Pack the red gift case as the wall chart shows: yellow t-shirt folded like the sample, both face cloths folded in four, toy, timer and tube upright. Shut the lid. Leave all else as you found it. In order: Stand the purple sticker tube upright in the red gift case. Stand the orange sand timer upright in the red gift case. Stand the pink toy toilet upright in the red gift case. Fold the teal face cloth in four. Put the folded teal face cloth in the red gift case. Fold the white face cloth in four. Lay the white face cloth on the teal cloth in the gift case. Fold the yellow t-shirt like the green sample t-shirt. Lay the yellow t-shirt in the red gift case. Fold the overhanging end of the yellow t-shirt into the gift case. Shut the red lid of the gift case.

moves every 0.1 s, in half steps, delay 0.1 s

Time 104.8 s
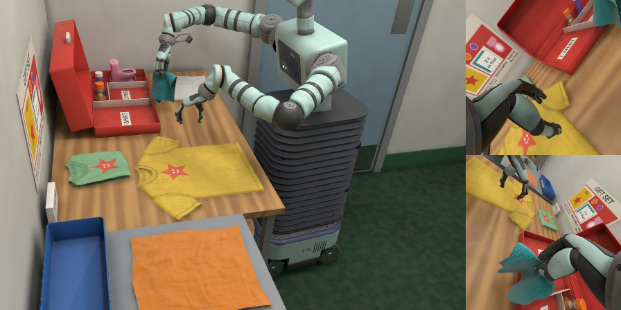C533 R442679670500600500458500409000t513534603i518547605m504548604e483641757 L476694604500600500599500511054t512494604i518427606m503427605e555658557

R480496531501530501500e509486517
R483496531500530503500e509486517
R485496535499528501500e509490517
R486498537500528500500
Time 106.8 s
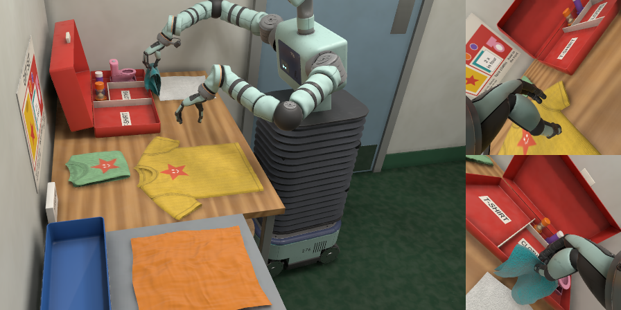C533 R427688702500600501404500472000t513534603i518547605m504548604e491637771 L476694604500600500599500511054t512494604i518427606m503427605e556658557

hold
hold
R501496499
R501494499
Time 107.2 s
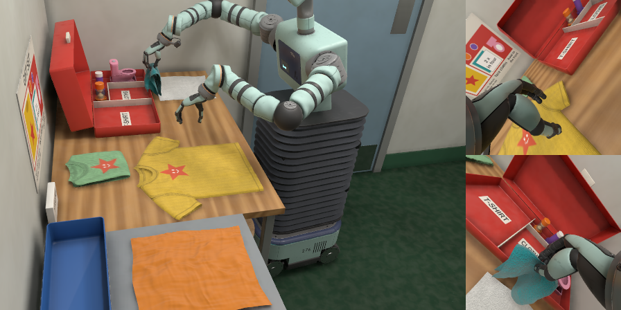C533 R427688702500600501404500472000t513534603i518547605m504548604e491637771 L476694604500600500599500511054t512494604i518427606m503427605e556658557

hold
hold
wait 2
R499500499
R494504497
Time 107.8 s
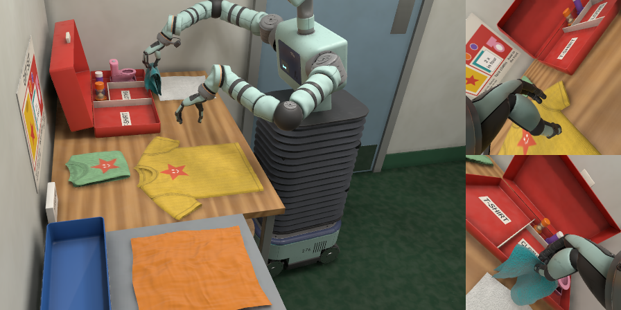C533 R427688702500600501404500472000t513534603i518547605m504548604e491637771 L476694604500600500599500511054t512494604i518427606m503427605e556658557

R487510496
R480516494
R476520493
R474520492499500501500
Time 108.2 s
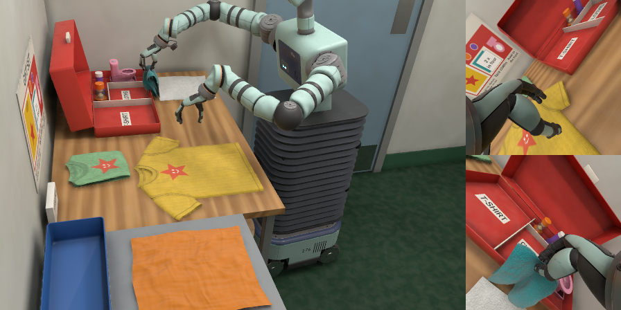C533 R422692701500600501404500472000t513534603i518547605m504548604e488640768 L476694604500600500599500511054t512494604i518427606m503427605e556658557

R476518493
R476518493
R476518493
R476520490
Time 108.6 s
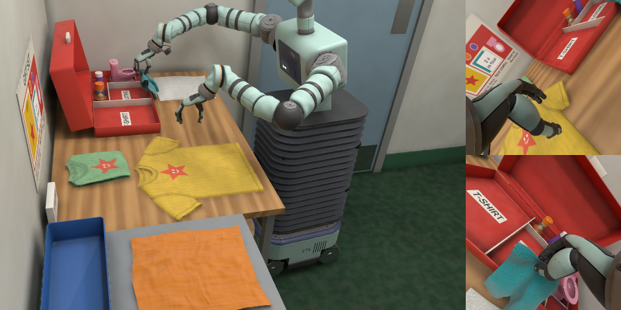C533 R416697699500600500404500472000t513534603i518547605m504548604e486644764 L476694604500600500599500511054t512494604i518427606m503427605e556658557

R476520490500500500500
R474518492
R474516492
R474516492
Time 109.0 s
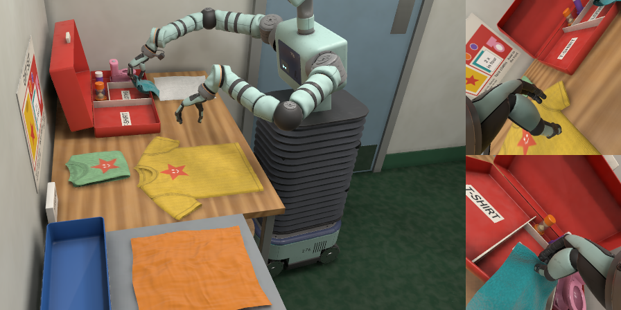C533 R410702697501600500404501472000t513534603i518547605m504548604e483648758 L476694604500600500599500511054t512494604i518427606m503427605e556658557

R474516492
R474516492
R473516490
R473516490
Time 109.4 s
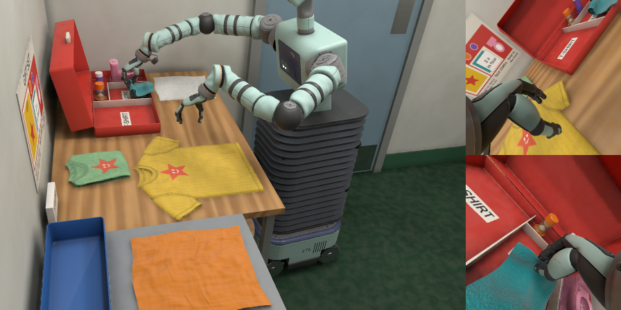C533 R403706695501600500404501472000t513534603i518547605m504548604e481652751 L476694604500600500599500511054t512494604i518427606m503427605e556658557

R474516492
R474516492
R474516492
R474516492
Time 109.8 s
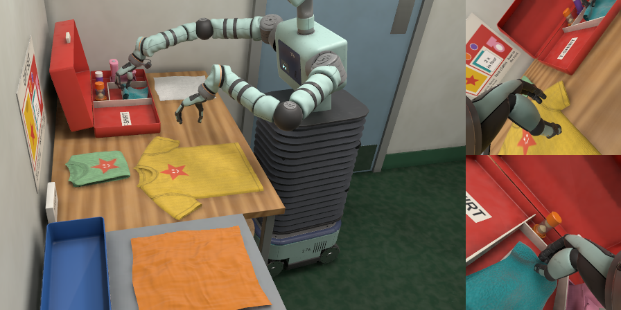C533 R397711693501600500404501472000t513534603i518547605m504548604e479655742 L476694604500600500599500511054t512494604i518427606m503427605e556658557

R476516493
R479516493
R486512494
R494506497
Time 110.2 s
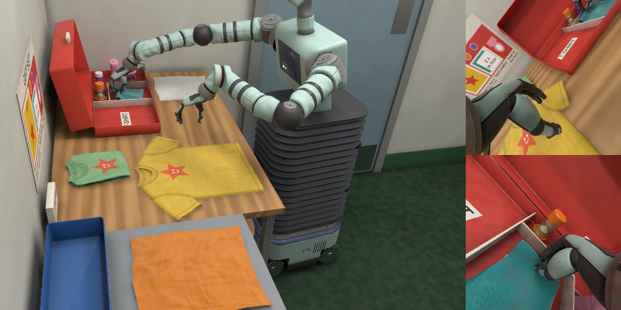C533 R391715692501600500404501472000t513534603i518547605m504548604e479658732 L476694604500600500599500511054t512494604i518427606m503427605e556658557

R500500500
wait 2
R506496500
hold
R507496501
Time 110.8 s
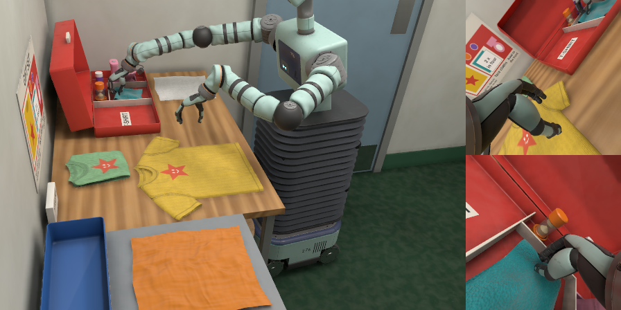C533 R391716692500600500404500472000t513534603i518547605m504548604e479659730 L476694604500600500599500511054t512494604i518427606m503427605e556658557

hold
R507496501
hold
hold
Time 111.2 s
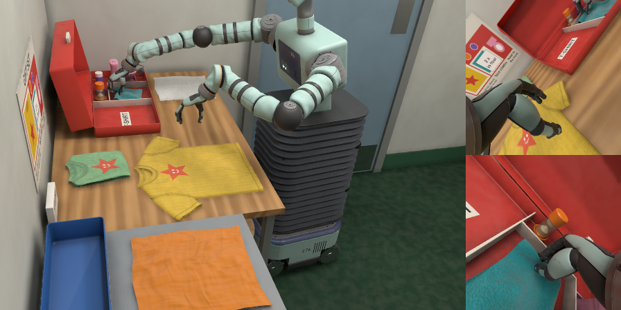C533 R391716691500600500404500472000t513534603i518547605m504548604e479659731 L476694604500600500599500511054t512494604i518427606m503427605e556658557

Rt501508497
Rt501503499i500497499m499500500
Rt500495501i500504500m499505501
Rt500488502i500509501m500508501
Rt500487502i500510501m500508501
Rt500491501i500507500m500505500
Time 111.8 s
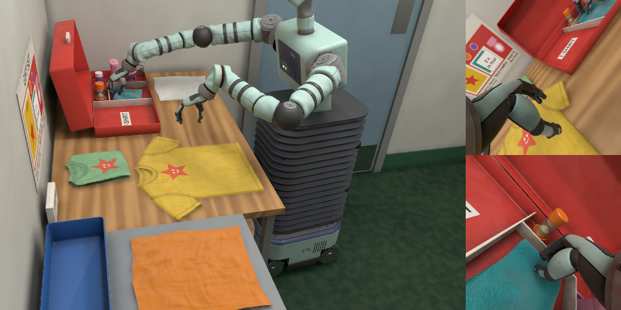C533 R391716692500600500404500472008t513531603i518550605m503552605e479659731 L476694604500600500599500511054t512494604i518427606m503427605e556658557

Ri500502500
Rt500499500m500503500
Rm500503501
hold
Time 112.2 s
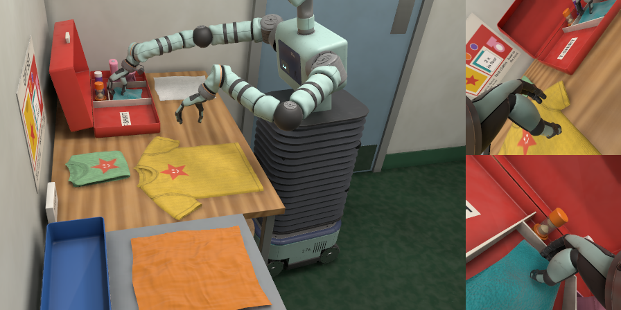C533 R391716692500600500404500472022t513522604i518557605m503556605e479659731 L476694604500600500599500511054t512494604i518427606m503427605e556658557

Rm500503501
hold
hold
hold
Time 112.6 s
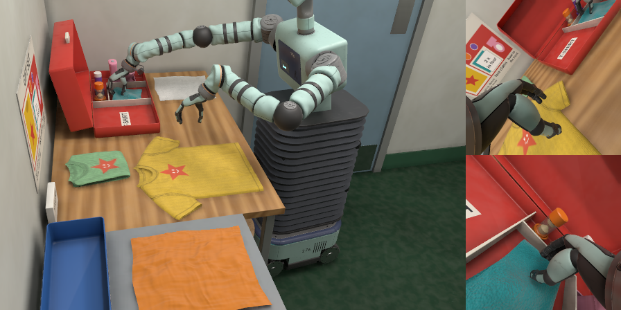C533 R391716692500600500404500472023t513522604i518556606m503557605e479659731 L476694604500600500599500511054t512494604i518427606m503427605e556658557

hold
Rm500501500
hold
R507492501
R507486501500500503500i500501500
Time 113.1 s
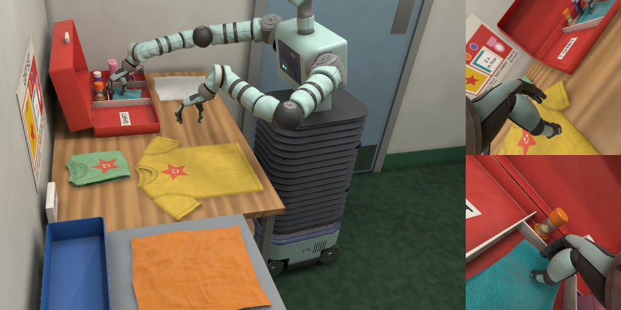C533 R391715692500600500404500472023t513522604i518556606m503558605e479659732 L476694604500600500599500511054t512494604i518427606m503427605e556658557

R507476501499500504500m500499500
R507468501497500506500t500499500
R509460503497500506500e499478521
R513452504499500504500t500497500i500502500m500502500
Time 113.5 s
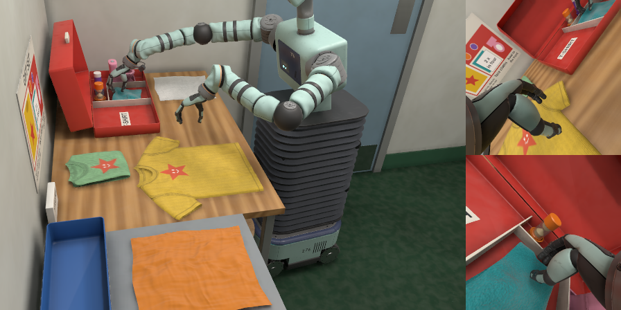C533 R392710692496600499404496472024t513521604i518557606m503558605e479655737 L476694604500600500599500511054t512494604i518427606m503427605e556658557

R517442506499500504500t500498500
R523434511499500504500t500496500i500504500m500504500
R530424515
R535418518499500501500t500496500i500504500m500504500
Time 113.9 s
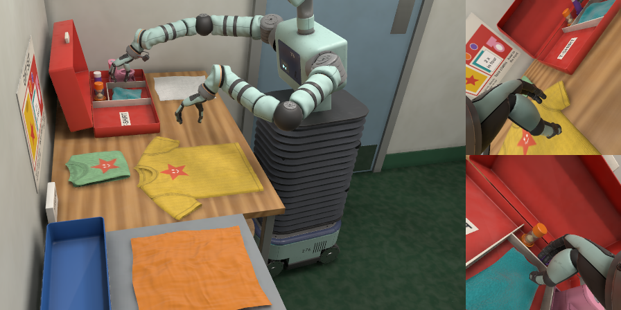C533 R396696694493600498404493473031t513518605i518561606m503561605e480648748 L476694604500600500599500511054t512494604i518427606m503427605e556658557

R537420520t500496500i500504500m500503500
R537424517501500496500m500503500
R537428511503500489500t500495500i500504500m500504500
R534440508503500489500
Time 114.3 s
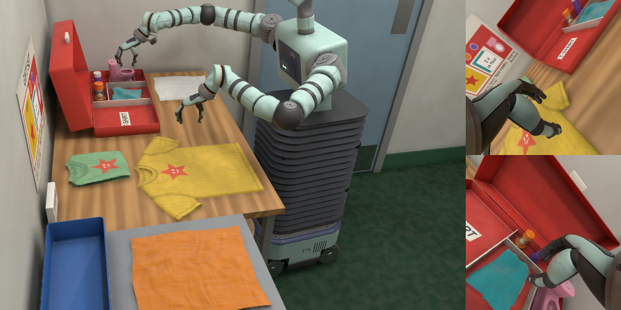C533 R404680698496600499404496473038t513514605i518565606m503565606e483639756 L476694604500600500599500511054t512494604i518427606m503427605e556658557

R525458506503500491500t500496500i500504500m500504500
R517474503
R507486501
R503494500
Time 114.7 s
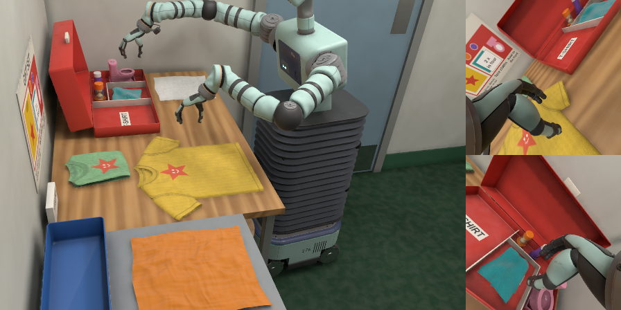C533 R407674699499600500404500473046t512510605i518568606m503569606e483636757 L476694604500600500599500511054t512494604i518427606m503427605e556658557

hold
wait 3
R500496500
hold
hold
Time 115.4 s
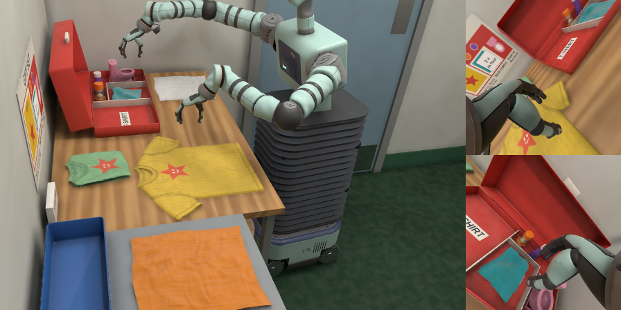C533 R407674698500600500404500473046t512510605i518569606m503569606e483636757 L476694604500600500599500511054t512494604i518427606m503427605e556658557

hold
R503494500 L503494500
R503492500e496502493 Le493502499
Re493508496 L503494500e490508496
R503496500e491520497 Le487516493
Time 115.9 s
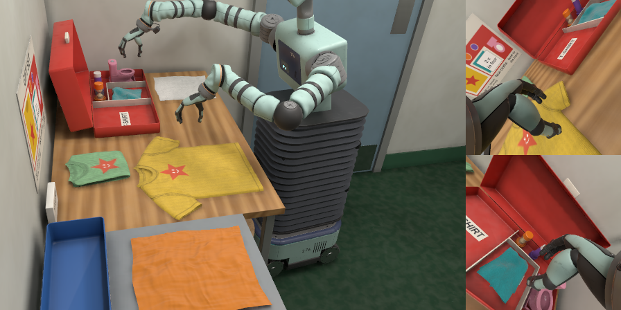C533 R407673698500600500404500473046t512510605i518569606m503569606e483637757 L476693604500600500599500511054t512494604i518427606m503427605e555659556

Re490524499 Le483518492
Re489526497 Le483520492
R504494501e489526497 L501494501e483518492
R504494501e490524496 L501494501e484516493
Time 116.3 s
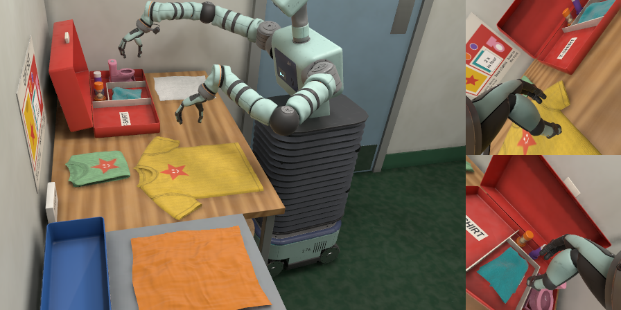C533 R407674698500600500404500473046t512510605i518569606m503569606e481642758 L476694604500600500599500511054t512494604i518427606m503427605e552662554

R503498500e490522493 L503498500e487516496
Re491514492 L503498500e493510499
hold
hold
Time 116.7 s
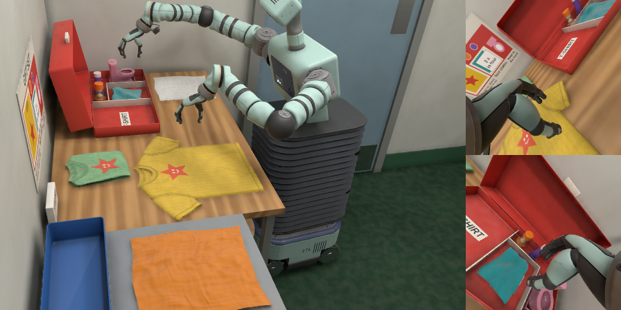C533 R406674698500600500404500473046t512510605i518569606m503569606e480644758 L476694604500600500599500511054t512494604i518427606m503427605e551664553

L503498500
hold
hold
R503498500500494500500
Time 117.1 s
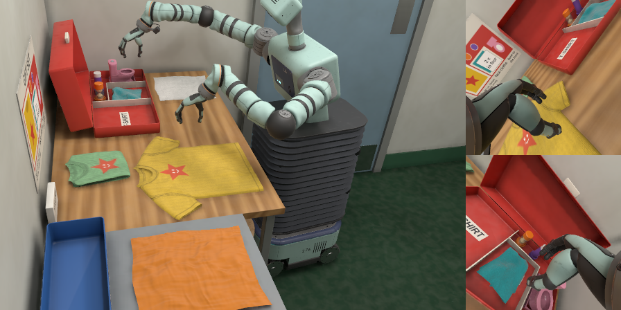C533 R407674698500600500404500473046t512510605i518569606m503569606e480644758 L476694604500600500599500511054t512494604i518427606m503427605e551664553

R504496504500490500500t500501500i500499500m500499500
R504498507500482500500
R503502508500476500500i500500499
R503508508500472500500i500499500
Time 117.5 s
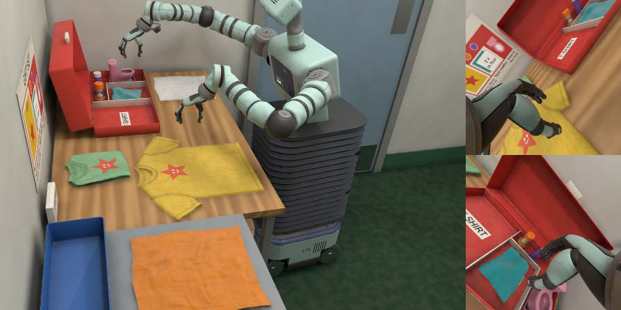C533 R407674699500600500407500462045t512511605i518568606m503568606e481646760 L476694604500600500599500511054t512494604i518427606m503427605e551664553

R503508508500470500500
R504512510500470500500t500505500i500497500m500498500
R506514508500470500500t500502500i500498500
R504516510500470500500t500504500i500497500
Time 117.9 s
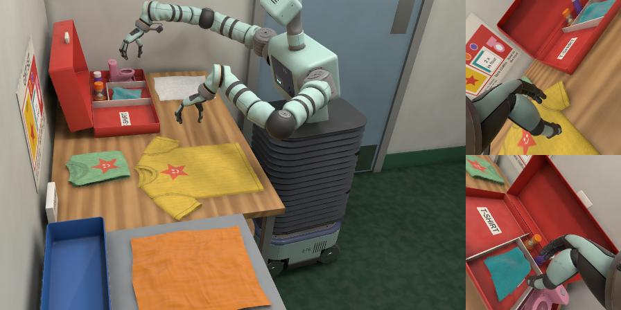C533 R407677701500600500418500442041t513513605i518566605m503567606e481649762 L476694604500600500599500511054t512494604i518427606m503427605e551664553

R504520510500470500500t500501500i500499500
R506522508500470500500t500499500
R507522507501470499500t500499500m500499500
R507524507501470499500
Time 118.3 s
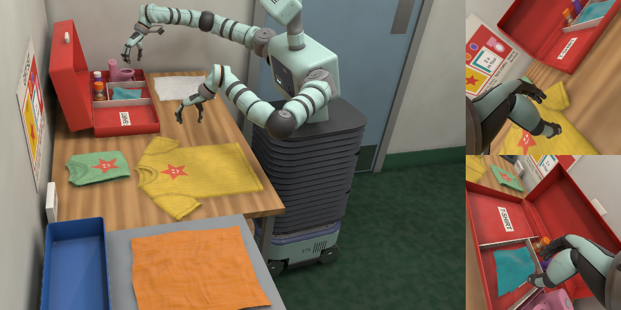C533 R408682703500600500434500425039t513514605i518565605m503566606e481653762 L476694604500600500599500511054t512494604i518427606m503427605e551664553

R507526507500470500500t500501500
R507528510500472500500i500499500m500499500
R507528510500472500500i500499500
R507530507500470500500t500505500i500497500m500498500
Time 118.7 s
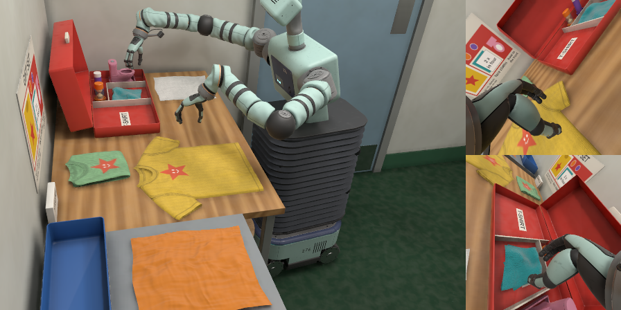C533 R409688705500600500450500413038t513514605i518565605m503565606e481656762 L476694604500600500599500511054t512494604i518427606m503427605e551664553

R509532506500470500500t500501500i500499500m500499500
R510538507500474500500
R510542507500478500500m500499500
R509550508500480500500
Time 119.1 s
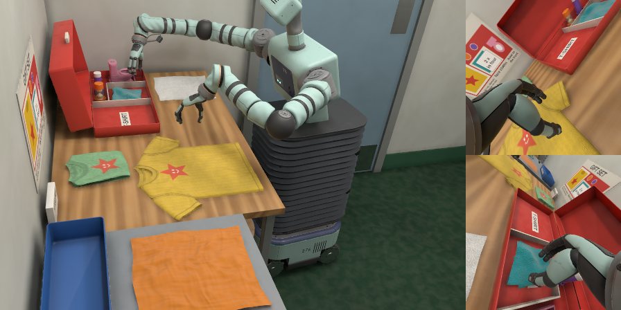C533 R410697707500600500472500404035t513516605i518563605m503564605e480663760 L476694604500600500599500511054t512494604i518427606m503427605e551664553

R509552506500480500500
R506546503500486500500
R504538501501492499500e496516484
R504530501e497512489
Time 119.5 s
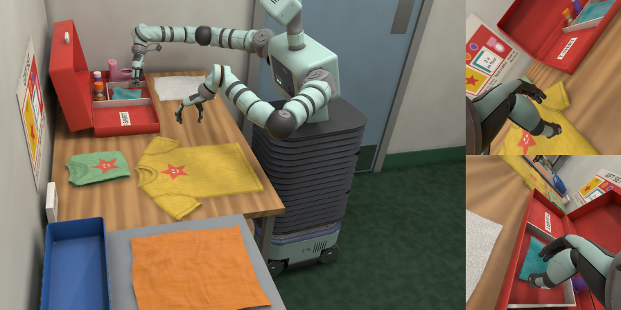C533 R411709708501600500484500401035t512515605i518563605m503563605e479668758 L476694604500600500599500511054t512494604i518427606m503427605e551664553

R503524500501500501500e497512492
R503516500
R504508499
hold
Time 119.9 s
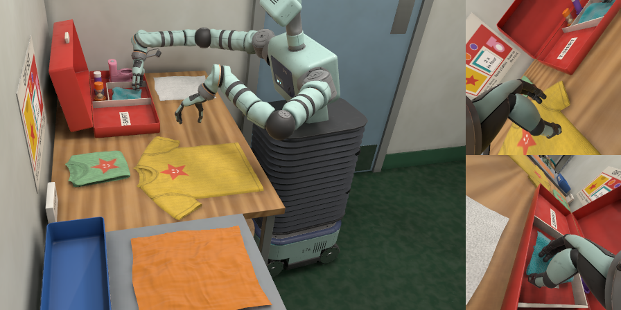C533 R411714708500600501485501401035t512515605i518563605m503563605e479669758 L476694604500600500599500511054t512494604i518427606m503427605e550664553

hold
R503496500
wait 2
R503498500
R501500499
R501504499
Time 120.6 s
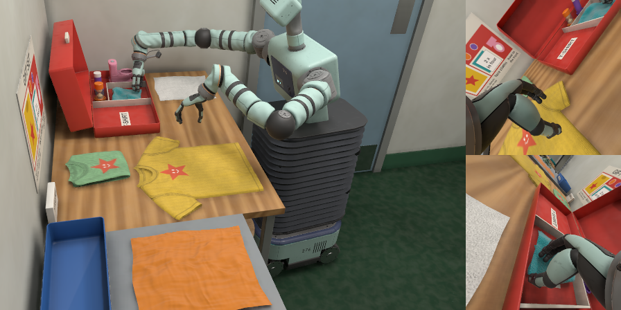C533 R411715708500600501485501401035t512515605i518563605m503563605e479670758 L476694604500600500599500511054t512494604i518427606m503427605e550664553

R500506500
R500506500
R501506499
R503504500
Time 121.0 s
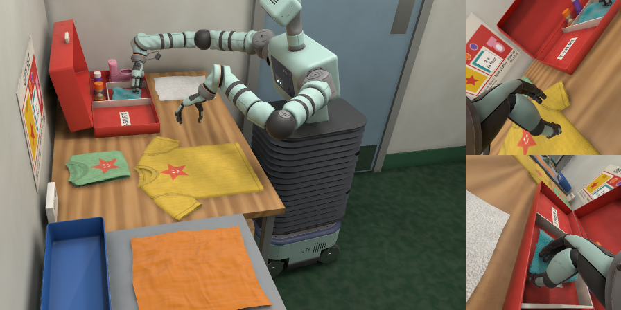C533 R410717708500600501485501401035t512515605i518563605m503563605e479671757 L476694604500600500599500511054t512494604i518427606m503427605e550664553

R501504501m500501500
hold
hold
Rt500502500i500498500m500499500
Rt500505499
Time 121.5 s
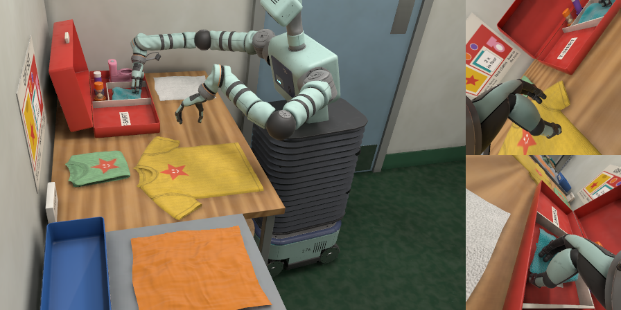C533 R410717708500600500485500401035t513515605i518563605m504563605e479671757 L476694604500600500599500511054t512494604i518427606m503427605e550664553

Rt500502500
Rt500504499i500497499
Rt501508499i500494499m500497500
Rt501513497i500491498m500496499
hold
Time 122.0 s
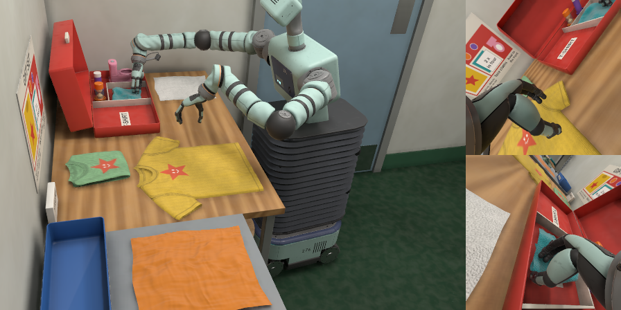C533 R410717708500600500485500401025t513522604i518559604m504560604e479671757 L476694604500600500599500511054t512494604i518427606m503427605e550664553

Rt500508498i500494499m500497500
Rt500505499m500497500
Ri500497500
Rt500503500i500497500m500498501
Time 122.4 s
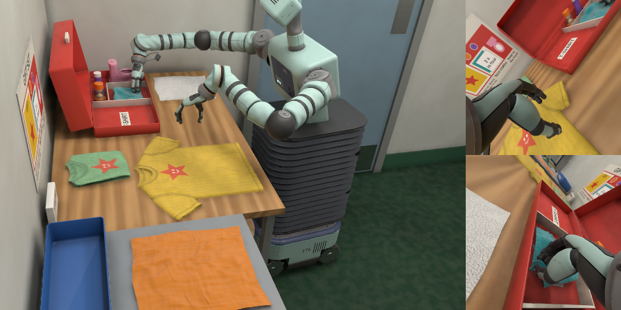C533 R410718708500600500485500401010t513532601i518552603m504556603e479671757 L476694604500600500599500511054t512494604i518427606m503427605e550664553

Rt500503500i500497500m500498501
Ri500497500m500498501
Rt500503499i499496499m500497500
Rt500503499m500497500
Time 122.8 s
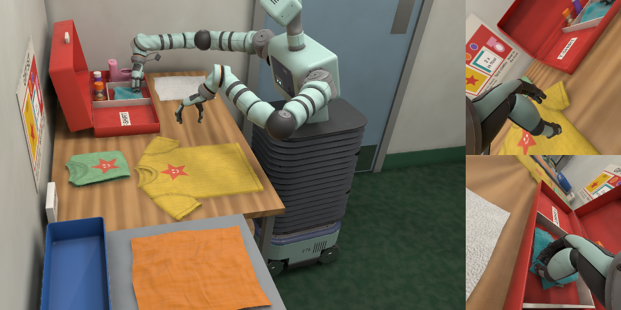C533 R410718708500600501485501401003t513535601i518549603m504552604e479671757 L476694604500600500599500511054t512494604i518427606m503427605e550664553

Rt500504499i500496499
hold
Rm500499500
Rt501504499i500496499m500499500
hold
Rm500499500
Rt500505499i499496499
Rm500499501
Ri499495498
Rt501506498i500494498m500498500
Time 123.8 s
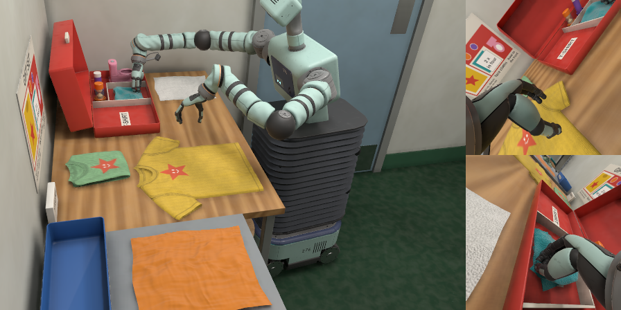C533 R410718708500600501485501401000t513536602i517548604m504548604e479671757 L476694604500600500599500511054t512494604i518427606m503427605e550664553

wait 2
Rm500499500
R503498500
R503496500
R504492499i499494498m500499500
R504486499
R503480500
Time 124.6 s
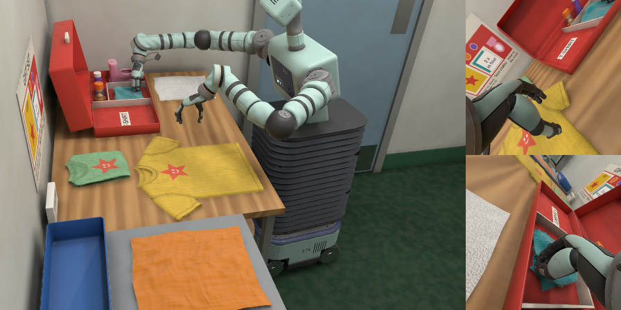C533 R410717708500600501485501401000t513536602i517548604m504547604e479671757 L476694604500600500599500511054t512494604i518427606m503427605e550664553

R503476500t501507498i500493498
R501476499m500499500
R500474497t501507497
R497472494t501508497m500498500
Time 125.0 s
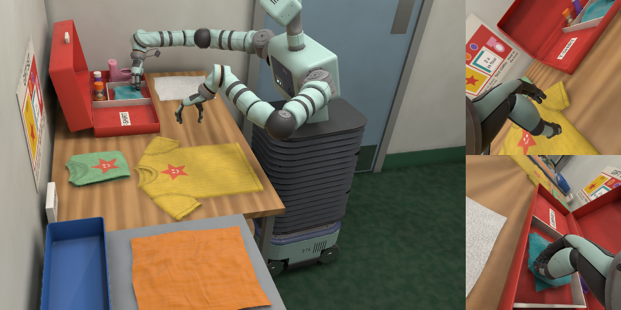C533 R410712708500600501485501401000t513536603i518547605m504546604e479669757 L476694604500600500599500511054t512494604i518427606m503427605e550664553

R494468492i499492498
R491468489
R490468487
R493472487t501509496i500492497m500498499
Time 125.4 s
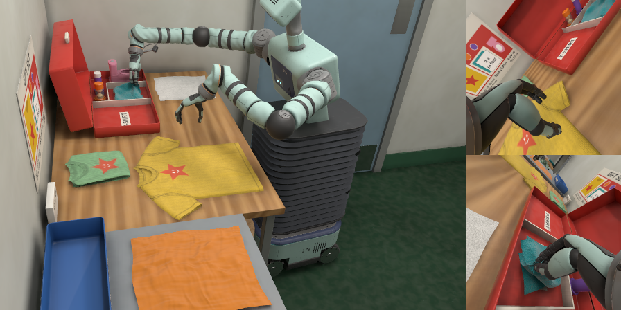C533 R407706706500600501485501401000t513535603i517546605m504545604e477666752 L476694604500600500599500511054t512494604i518427606m503427605e550664553

R496478490
R500484494
R501492499t501510497
hold
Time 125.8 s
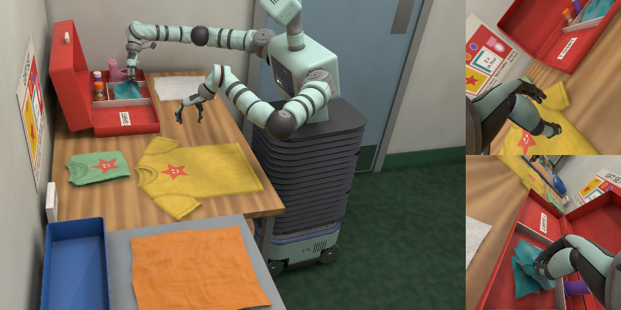C533 R406703704500600501485501401000t513536603i518546605m504545604e476664750 L476694604500600500599500511054t512494604i518427606m503427605e550664553

hold
hold
R503490497 L504496499
R503480494500502500500 L503496497
R501468490 L503494494
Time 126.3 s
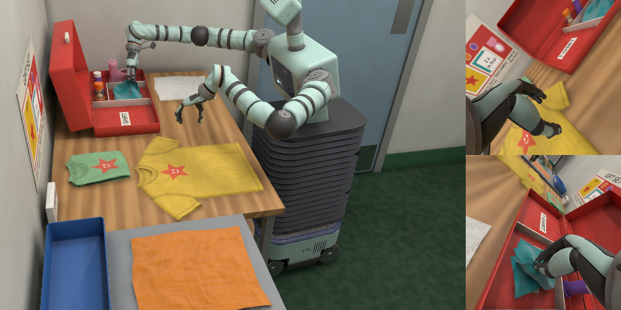C533 R406702704500600501485501401000t513536603i518547605m504545604e475664750 L476694604500600500599500511054t512494604i518427606m503427605e551664553

R499458487500504500500 L504492493
R500452486 L503494491
R501450487500504500500 L503494491
R501448487 L503494491
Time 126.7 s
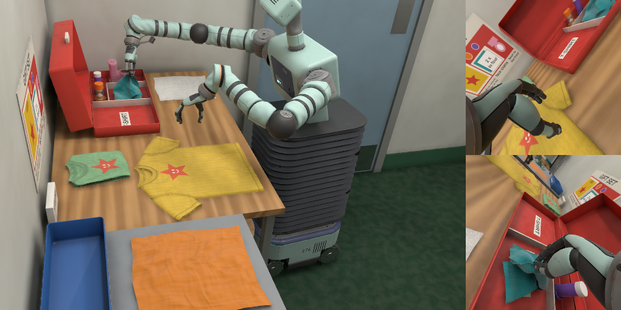C533 R405693701501600501483501402000t513536603i518547605m504545604e474659747 L476693602500600500599500511054t512494604i518427606m503427605e552664552

R506448489499504501500 L503494491
R507450490 L503492491
R510450493500502500500 L504492493
R511446494500502500500 L503492491
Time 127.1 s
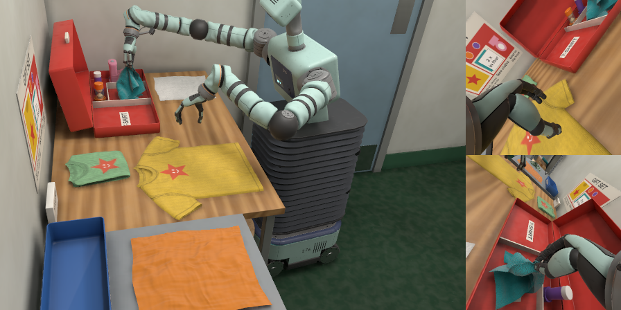C533 R405683699500600500480500402000t513536603i518547605m504545604e474654745 L476692600500600500599500511054t512494604i518427606m503427605e553663552

R513446496500502500500 L503494491
R514446497500502500500 L503494491
R516446499500502500500e501466493 L503492491t500499500
R517448497500502500500e501468493 L503492491i500501500m500501500
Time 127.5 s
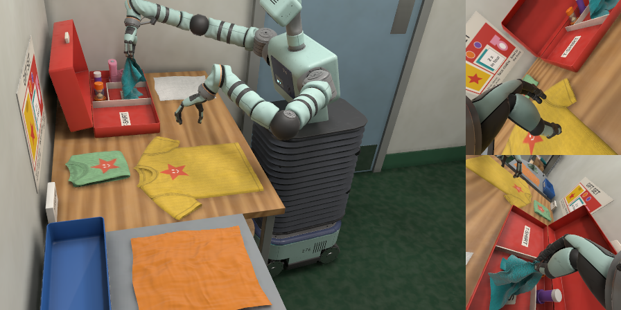C533 R407671698501600500478500402000t513536603i518547605m504545604e475648745 L476691598500600500599500511054t512494604i518427606m503427605e554663551

R517450497500502500500 L503492491
R517452497500502500500 L503494491
R518456493 L503494491t500499500
R521458490 L501492493
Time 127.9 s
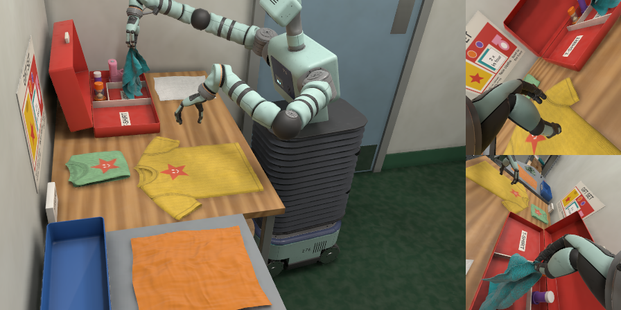C533 R410661697501600500477500403000t513536603i518547605m504545604e476643745 L476690596500600500599500511053t512493604i518428606m503428606e555662550

R525458489500496500500 L501492493
R531458483500494500500 L503492491
R535460479500494500500 L503494491
R538462476500496500500 L503494491
